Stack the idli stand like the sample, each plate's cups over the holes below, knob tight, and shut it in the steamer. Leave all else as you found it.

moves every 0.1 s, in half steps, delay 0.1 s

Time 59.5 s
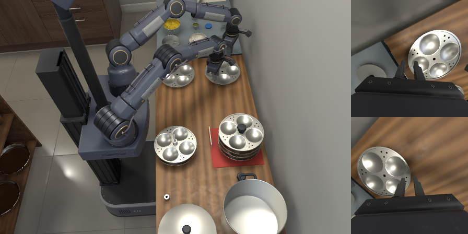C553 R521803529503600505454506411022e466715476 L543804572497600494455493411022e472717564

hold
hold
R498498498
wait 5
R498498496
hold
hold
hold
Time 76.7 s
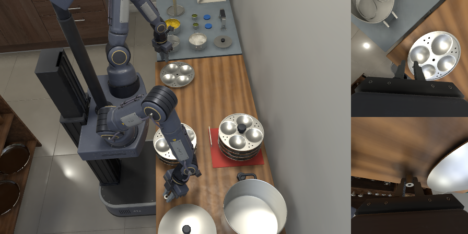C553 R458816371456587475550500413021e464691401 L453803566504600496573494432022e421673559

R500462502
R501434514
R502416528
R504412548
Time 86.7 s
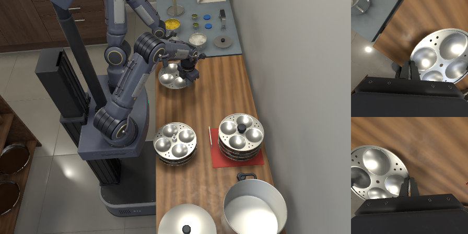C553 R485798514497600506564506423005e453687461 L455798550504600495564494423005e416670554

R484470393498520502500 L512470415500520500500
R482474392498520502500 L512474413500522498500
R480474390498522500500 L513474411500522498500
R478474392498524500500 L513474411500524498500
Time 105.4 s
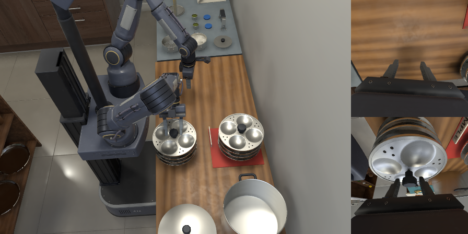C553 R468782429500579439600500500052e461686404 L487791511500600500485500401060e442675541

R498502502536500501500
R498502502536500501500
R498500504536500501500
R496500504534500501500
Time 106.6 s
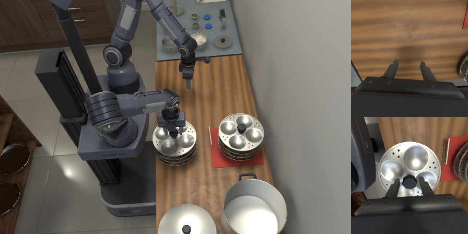C553 R468782431500600500600500500052e425676386 L487791511500600500485500401060e442675541

R498500500500500500460
R498498500500500500460
hold
hold
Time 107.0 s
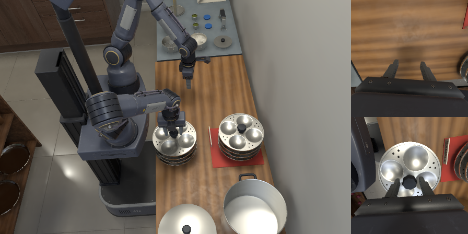C553 R468783431500600500600500500052e426676386 L487791511500600500485500401060e442675541

R498500500500500500460
hold
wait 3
R498502500500526500500
R496506500500556500500
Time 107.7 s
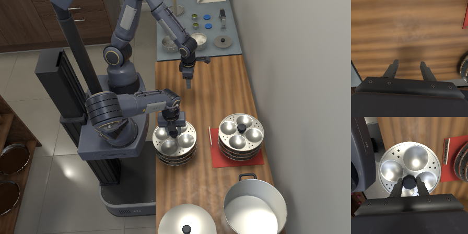C553 R468783431500600500600500500036e425676386 L487791511500600500485500401060e442675541

R496510500500588500500
R496512500500608500500
R496512500500622500500
R496512500500624500500
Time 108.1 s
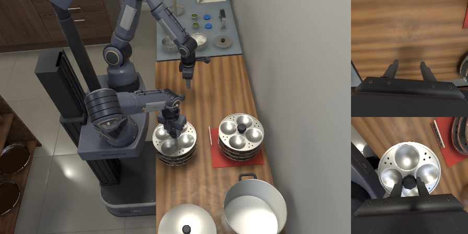C553 R468783431500600500586500448036e425675388 L487791511500600500485500401060e442675541

R496512500500624500500
R496512502500624500500
R496512502500620500500e508502503
R496512502500624498500e508502501
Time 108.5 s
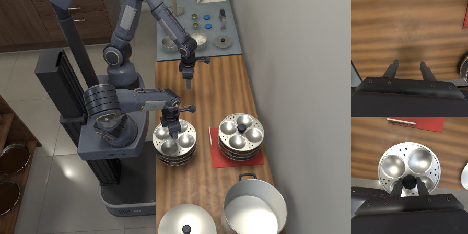C553 R468783431500600500526500404036e424673391 L487791511500600500485500401060e442675541

R496512502500622500500
R496512502500624500500
R496512502500622500500
R496512502500624500500
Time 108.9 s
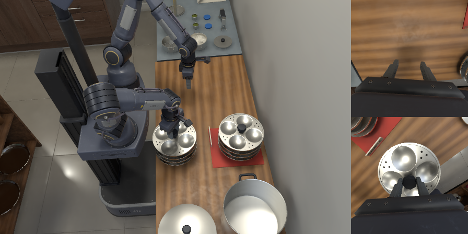C553 R468783431500600500436500423036e424673392 L487791511500600500485500401060e442675541

R496510502500622500500
R496506502500618500512
R496504502500600498500
R498502502500574498500
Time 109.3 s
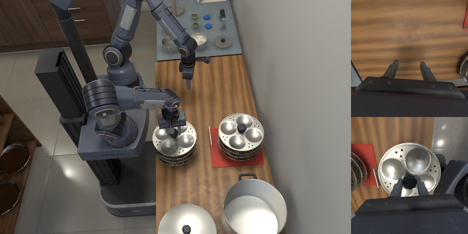C553 R468783431500600500400500498036e423672394 L487791511500600500485500401060e442675541

R498500502500518500500
R498500504500464500500
R498500502500420500500
R498500500500394498500
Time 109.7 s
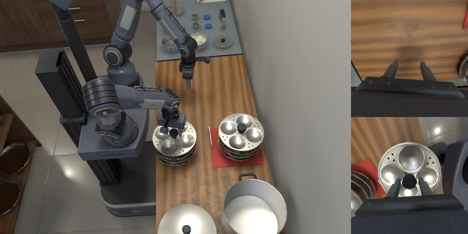C553 R468783431500600500403500522048e423672395 L487791511500600500485500401060e442675541

R498500500500382498500
R498498500500380500500e505506488
R498498500500380500500
R498500500500382500500
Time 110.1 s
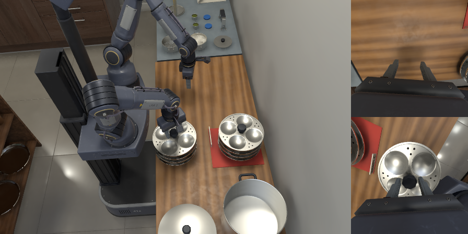C553 R468783431500600500419500441048e423672393 L487791511500600500485500401060e442675541

R498500502498380500500
R498500500498382500500
R498498500500382500500
R498498500500382500500
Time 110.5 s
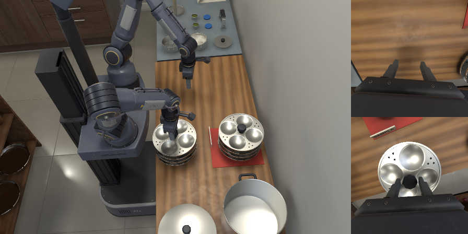C553 R468783431500600500491500400048e424673392 L487791511500600500485500401060e442675541

R498498500500380500500e507508486
R498500500500378500500
R498500500500380500500
R498500502498382500500
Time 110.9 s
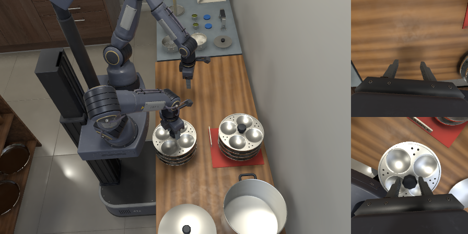C553 R468783431500600500569500427048e424674389 L487791511500600500485500401060e442675541

R498498502498380500500
R498498500500380500500e505510482
R498500500500382500500
R498500500500380500500
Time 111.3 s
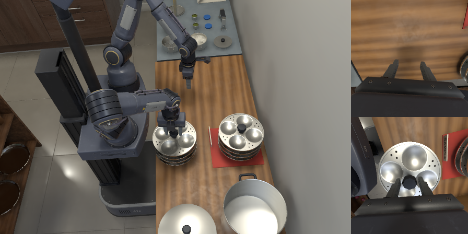C553 R468783431500600500600500502048e425675387 L487791511500600500485500401060e442675541

R498500500500380500500
R498498500500382500500e508516477
R498498500500378500500
R498498500500382500500
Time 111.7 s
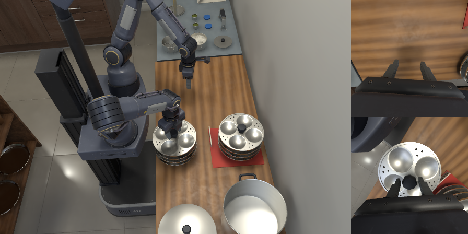C553 R468783431500600500563500577048e427678383 L487791511500600500485500401060e442675541

R498500502500380500500e514526467
R498500502500380498500
R498500500500380498500
R498498500500384500460e521540459
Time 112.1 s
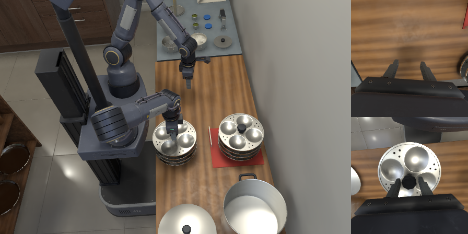C553 R468783431500600500485500599048e429683377 L487791511500600500485500401060e442675541

R498500500500400500460
R498500500500426500460e529554456
R496500500498460500500
R498498502500484500500
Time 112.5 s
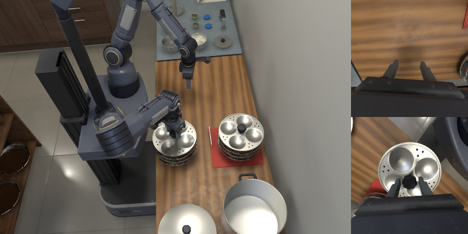C553 R468783431500600500428500570048e433691369 L487791511500600500485500401060e442675541

R498498502500498500462
hold
hold
hold
R498502502500526500500
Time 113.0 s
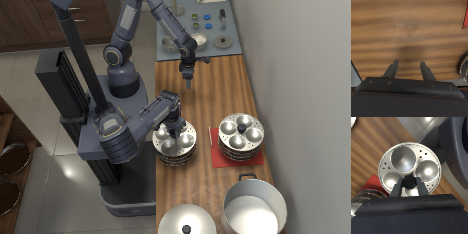C553 R468783431500600500420500560036e435694367 L487791511500600500485500401060e442675541

R498504502500556500500e497484514
R498508502500586500500
R498510502500606500500
R498510502500616500500
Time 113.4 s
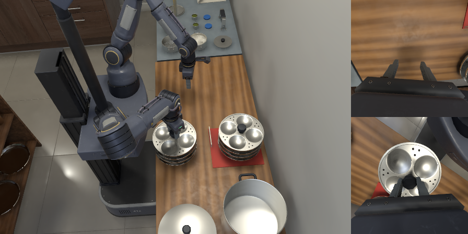C553 R468783431500600500438500578036e433690370 L487791511500600500485500401060e442675541

R498510502500620500500
R498510502500622500500
R498510502500620500500
R498510502500622500500e496482526
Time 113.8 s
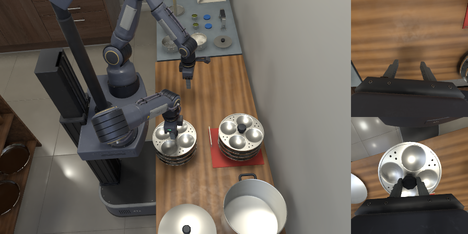C553 R468783431500600500513500599036e430682378 L487791511500600500485500401060e443675541

R498510502502620500500e497488520
R498510502502622498500e497488518
R498510502500622498500
R498510500502620500500
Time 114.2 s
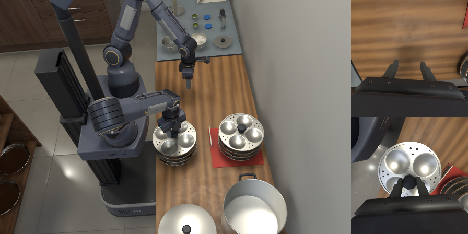C553 R468783431500600500588500547036e427678383 L487791511500600500485500401060e442675541

R498510500502620498500
R498510502500618498500
R498510502500622498500
R496510502500622498500
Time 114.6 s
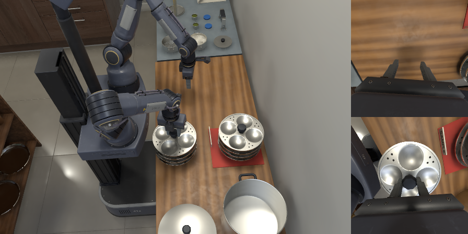C553 R468783431500600500594500466036e426675388 L487791511500600500485500401060e442675541

R496510502500620498500
R496510500500620498500
R496510502500622498500e506500504
R496510502500620498500
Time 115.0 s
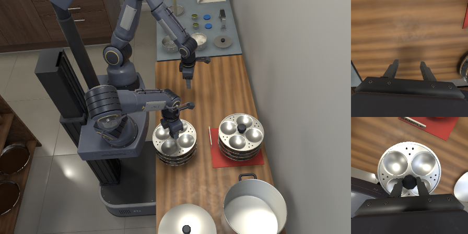C553 R468783431500600500537500407036e425673391 L487791511500600500485500401060e442675541

R496510502500620498500
R496510502500620498500
R496510502500622498500
R496510502500620500500
